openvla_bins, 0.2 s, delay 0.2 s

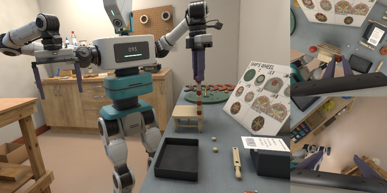R -327 -16 749, 9 96 25, -87 20 -45, 128. L 221 -79 783, 9 96 26, 24 23 -94, 25. Base. Camera 392, -9 -96 -25

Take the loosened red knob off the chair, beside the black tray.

128 128 128 128 128 128 255 128 124 127 125 102 121 0 128 128 128
